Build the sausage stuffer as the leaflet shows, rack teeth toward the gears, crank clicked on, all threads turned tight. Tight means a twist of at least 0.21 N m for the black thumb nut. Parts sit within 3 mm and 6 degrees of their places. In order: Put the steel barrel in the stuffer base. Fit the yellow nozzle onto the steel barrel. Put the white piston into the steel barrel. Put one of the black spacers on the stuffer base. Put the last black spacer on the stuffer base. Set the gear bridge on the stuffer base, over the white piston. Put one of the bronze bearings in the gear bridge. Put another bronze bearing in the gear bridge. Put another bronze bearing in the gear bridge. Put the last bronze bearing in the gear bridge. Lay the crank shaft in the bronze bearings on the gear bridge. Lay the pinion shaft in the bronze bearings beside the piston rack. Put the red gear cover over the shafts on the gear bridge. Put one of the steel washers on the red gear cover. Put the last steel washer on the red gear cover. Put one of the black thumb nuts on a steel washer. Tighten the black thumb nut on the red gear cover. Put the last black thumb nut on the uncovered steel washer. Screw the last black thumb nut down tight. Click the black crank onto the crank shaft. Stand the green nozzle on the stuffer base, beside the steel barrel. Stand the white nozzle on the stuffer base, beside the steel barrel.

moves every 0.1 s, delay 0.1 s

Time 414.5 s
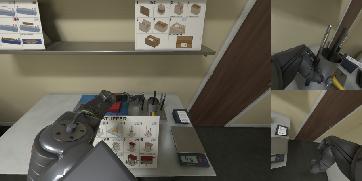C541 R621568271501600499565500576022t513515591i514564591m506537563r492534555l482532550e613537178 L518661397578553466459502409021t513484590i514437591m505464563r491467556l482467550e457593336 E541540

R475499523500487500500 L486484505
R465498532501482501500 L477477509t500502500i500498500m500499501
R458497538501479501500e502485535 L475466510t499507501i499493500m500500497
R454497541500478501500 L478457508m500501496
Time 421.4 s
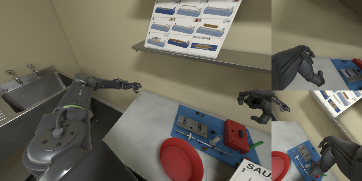C541 R590567299500600500519500598031t513509591i513570591m506537563r492534555l482532550e612528205 L509629402578554467459504409031t513491591i513430591m505464563r491467556l482467550e436570340 E541540

L613470507521497500500e563502512
L636463496522496503500e578498510
L650459479522496506500e589496504
L655458456519498511500
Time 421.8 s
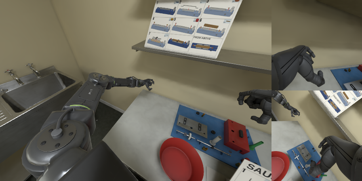C541 R590567299500600500519500598031t513509591i513570591m506537563r492534555l482532550e612528205 L541622406578559480460522411031t513491591i513430591m505464563r492467556l482467550e454570343 E541540

L649461435515500518500e602488486
L630467425511501527500e600486475
L599476427507500534500e594482468
L567484434503500538500e583482463
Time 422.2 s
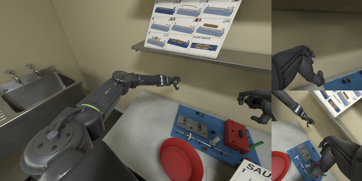C541 R590567299500600500519500598031t513509591i513570591m506537563r492534555l482532550e611527205 L588610391568573493457532415031t513491591i513430591m505464563r492467556l482467550e483567340 E541540

L541489440499501537500e570480462
L523492445497503534500
L512493451495505528500
L505494462496505520500
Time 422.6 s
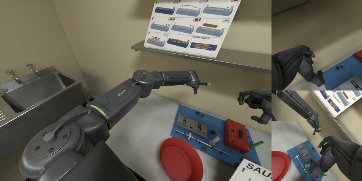C541 R590566299500600500519500598031t513509591i513570591m506537563r492534555l482532550e611527205 L605607372534594494447513416031t513491591i513430591m505464563r492467556l482467550e506560330 E541540

L501496475497503512500
hold
hold
L497499498
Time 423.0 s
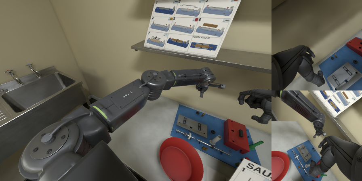C541 R590566299500600500519500598031t513509591i513570591m506537563r492534555l482532550e611527205 L606605363516598489443501418031t513491591i513430591m505464563r492467556l482467550e513557324 E541540

hold
hold
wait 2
L496499499
L495499500
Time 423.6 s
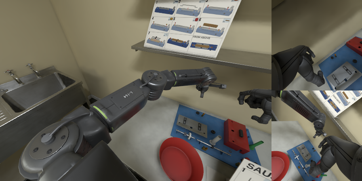C541 R590566299500600500519500598031t513509591i513570591m506537563r492534555l482532550e611527205 L606605362516598489443500418031t513491591i513430591m505464563r492467556l482467550e513557324 E541540

hold
hold
hold
hold
hold
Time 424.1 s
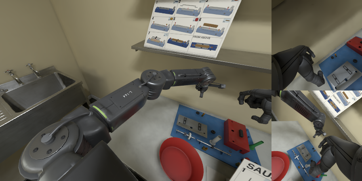C541 R590566299500600500519500598031t513509591i513570591m506537563r492534555l482532550e611527205 L606605362516598489443500418031t513491591i513430591m505464563r492467556l482467550e512557325 E541540

R498502500 L498502499
R498507500e500507502 L497506499e503509497
R498512500e500513502 L497512499e503514497
R498518499e500519502 L497518499e503520498
R499522499e500524502 L498522499e503525497
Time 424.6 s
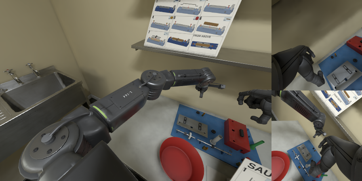C541 R590567299500600500519500598031t513509591i513570591m506537563r492534555l482532550e611527205 L606606362516598489443500418031t513491591i513430591m505464563r492467556l482467550e513557325 E541540

R499527499e501528502 L498527499e503529497
R499532500e501530502 L498532498e503532497
R498532500e501530502 L498532499e503532497
R498531500e501530502 L497531499e503532497
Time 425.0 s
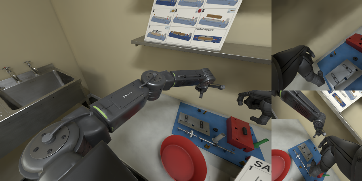C541 R590568299500600500519500598031t513509591i513570591m506537563r492534555l482532550e611527205 L606607362516598489443500418031t513491591i513430591m505464563r492467556l482467550e513557325 E541540

R498527499e500528502 L497526499e503529498
R498526499e500528502 L497525499e502528498
R498527499e500528502 L498526499e503528497
R498526499e500528502 L498526499e503529497
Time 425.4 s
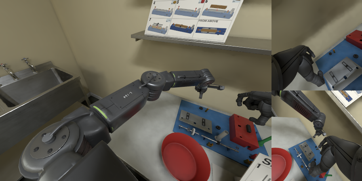C541 R590568299500600500519500598031t513509591i513570591m506537563r492534555l482532550e611527205 L606608362516598489443500418031t513491591i513430591m505464563r492467556l482467550e513558325 E541540

R498527500e500528502 L498527499e503529497
R499526500e500528502 L498526499e502529498
R498526500e500527502 L497525499e502529498
R498525500e500526502 L497524499e502528498
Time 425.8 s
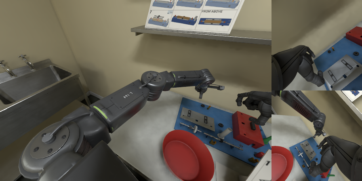C541 R590568299500600500519500598031t513509591i513570591m506537563r492534555l482532550e611527205 L606608362516598489443500418031t513491591i513430591m505464563r492467556l482467550e513558324 E541540

R498525499e500526502 L497525499e502527498
R499525499e500526502 L498525499e503527497
R499525499e500526501 L498525499e503527497
R499525500e500526502 L498525499e503527497
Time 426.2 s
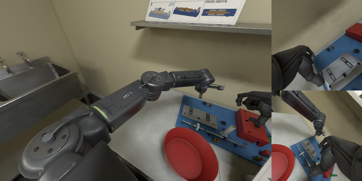C541 R590569299500600500519500598031t513509591i513570591m506537563r492534555l482532550e612527205 L606608362516598489443500418031t513491591i513430591m505464563r492467556l482467550e513558325 E541540

R498525500e500526502 L498525499e503527498
R498525500e500527502 L498524499e503527498
R498526499e500528502 L498525499e502528498
R499525499e500528501 L498525499e502528498
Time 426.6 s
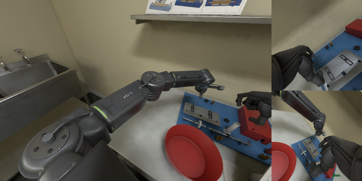C541 R590569299500600500519500598031t513509591i513570591m506537563r492534555l482532550e612527205 L606608362516598489443500418031t513491591i513430591m505464563r492467556l482467550e513558324 E541540

R499526499e500528501 L498526499e502529498
R499527500e500528502 L498527499e502529498
R499527500e500528502 L498527499e502529498
R498527500e500528502 L498527499e502529498
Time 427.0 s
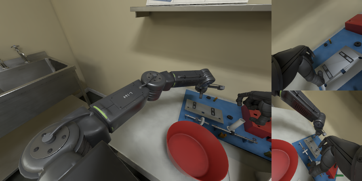C541 R590568299500600500519500598031t513509591i513570591m506537563r492534555l482532550e612527205 L606608362516598489443500418031t513491591i513430591m505464563r492467556l482467550e513558325 E541540

R498527500e500528502 L498526499e502529498
R498527499e500528502 L498526499e502529498
R499526499e500528501 L498525499e502528498
R499525499e500528501 L498525499e502528498
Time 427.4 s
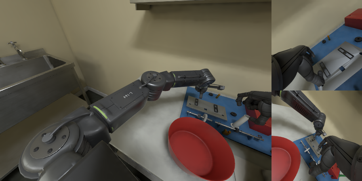C541 R590568299500600500519500598031t513509591i513570591m506537563r492534555l482532550e612527205 L606608362516598489443500418031t513491591i513430591m505464563r492467556l482467550e513558324 E541540

R499523500e499527502 L498523499e502527498
R499520500e499525502 L498520499e502525498
R499515500e499520502 L498515499e502520498
R499510500 L498510499
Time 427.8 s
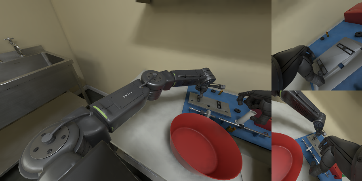C541 R590567299500600500519500598031t513509591i513570591m506537563r492534555l482532550e611527205 L606606362516598489443500418031t513491591i513430591m505464563r492467556l482467550e513557324 E541540

hold
R498502499
hold
hold
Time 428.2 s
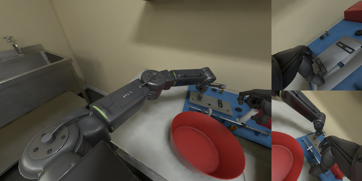C541 R590567299500600500519500598031t513509591i513570591m506537563r492534555l482532550e611528205 L606606362516598489443500418031t513491591i513430591m505464563r492467556l482467550e513557325 E541540

hold
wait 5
L497509500
L496519499
L496523499
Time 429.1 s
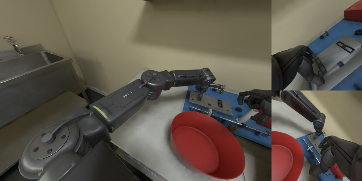C541 R590567299500600500519500598031t513509591i513570591m506537563r492534555l482532550e611528205 L606607362516598489443500418031t513491591i513430591m505464563r492467556l482467550e513558325 E541540

L497521499
hold
L498506499
hold
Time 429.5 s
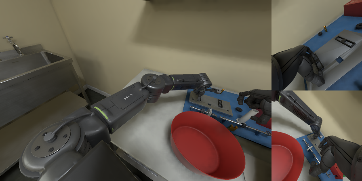C541 R590567299500600500519500598031t513509591i513570591m506537563r492534555l482532550e611528205 L605614362516598489443500418031t513491591i513430591m505464563r492467556l482467550e513562324 E541540

hold
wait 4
L499500500
hold
hold
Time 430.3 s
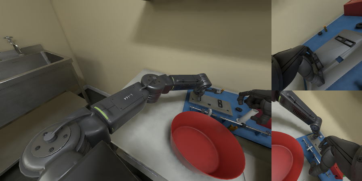C541 R590567299500600500519500598031t513509591i513570591m506537563r492534555l482532550e611528205 L605614362516598489443500418031t513491591i513430591m505464563r492467556l482467550e513562324 E541540

hold
L498499499
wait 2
L498500499
L498501499
L498503499
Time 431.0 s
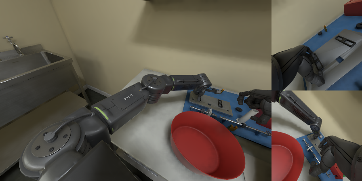C541 R590567299500600500519500598031t513509591i513570591m506537563r492534555l482532550e611528205 L605614363516598489443500418031t513491591i513430591m505464563r492467556l482467550e513562324 E541540

L498504498
L498504498
L498504498
L498504499
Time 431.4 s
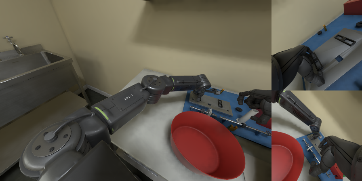C541 R590567299500600500519500598031t513509591i513570591m506537563r492534555l482532550e611528205 L605615362516598489443500418031t513491591i513430591m505464563r492467556l482467550e513563324 E541540

L498499499t500501500
hold
L499499500
hold
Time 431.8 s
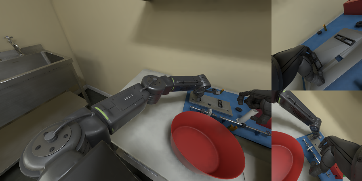C541 R590567300500600500519500598031t513509591i513570591m506537563r492534555l482532550e611528206 L605616362516598489443500418030t513490591i513430591m505464563r492467556l482467550e513563324 E541540

Lt500501500
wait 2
L498500499
Lt500499499i500502500
Lt501495499i501505500
L498501499
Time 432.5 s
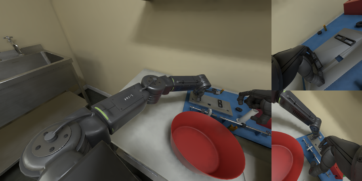C541 R590567299500600500519500598031t513509591i513570591m506537563r492534555l482532550e611528205 L605616362516598489443500418030t513490591i513431591m505464563r492467556l482467550e513563324 E541540

L498500499500499500500t501495500i501505500
Lt500496500i500505500
Lt499501500i500505500
Lt499499500i500503499
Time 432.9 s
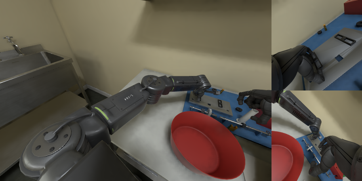C541 R590567299500600500519500598031t513509591i513570591m506537563r492534555l482532550e611528205 L605616362516598489443500418023t513486590i513437592m505464563r492467556l482467550e513563324 E541540

Lt501487497i502513495m500500498r500499498l501500499
Lt502476493i504521489m500500497r500500497l501500498
Lt503473490i505524486
Lm500500497r500500498l501500498
Lt503472488i505526485m500500497r500500498l500500498
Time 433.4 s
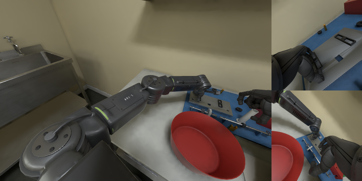C541 R590567299500600500519500598031t513509591i513570591m506537563r492534555l482532550e611528205 L605616362515598489443500417021t513484591i514438591m505464560r492467553l482467548e513563324 E541540

L499500500r500500498
Lm500500497r500500498l500500498
hold
Li504527484m500500497r500500498l500499498
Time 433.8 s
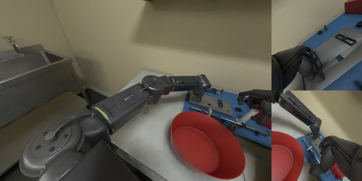C541 R590567299500600500519500598031t513509591i513570591m506537563r492534555l482532550e611528205 L605616362515598489444499417021t514484591i515438591m505464556r492467551l482467546e513563324 E541540

hold
L499499499
Lm500499499r500499498l500499499
L498498500
L496497500
L495497501
L493497502
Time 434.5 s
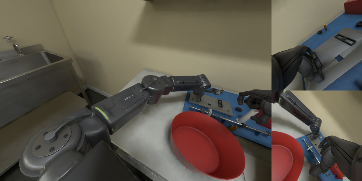C541 R590567299500600500519500598031t513509591i513570591m506537563r492534555l482532550e611528205 L605616362515598489444499417021t514484591i515438592m505463553r492466548l482465544e513563324 E541540

L493497503m500499499r500499499l500500499
L492497503
L493497502
L493497502
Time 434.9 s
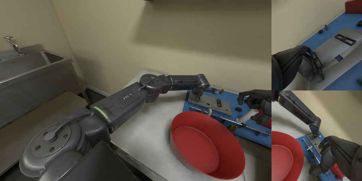C541 R590567299500600500519500598031t513509591i513570591m506537563r492534555l482532550e611528205 L604616363515598489444499417021t514484591i514437592m505462553r492465547l482465543e511563326 E541540

L495497501
hold
hold
hold
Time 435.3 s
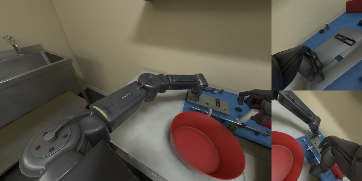C541 R590567299500600500519500598031t513509591i513570591m506537563r492534555l482532550e611528205 L602615364515598489444499417021t514484591i514437592m505462553r492465547l481465543e510562327 E541540

L494498502
L490497504
L485497507
L482496508
L480496509
